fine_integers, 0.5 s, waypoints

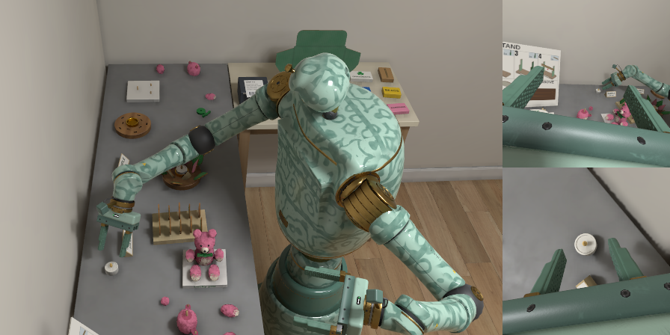R 653 -89 70, 39 47 -79, 77 -64 0, 58. L 329 424 411, 80 -59 -8, -59 -80 6, 110. Base. Camera 723 939 1363, -31 -65 -69, -93 37 7
65321,-8937,7032,-24822,-11606,-8395,5829,32890,42410,41119,19324,-5797,17569,11000,0,0,0

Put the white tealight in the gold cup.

66153,-7212,4107,-24827,-11548,-8293,5829,32899,42419,41120,19320,-5799,17574,11000,6,6,2
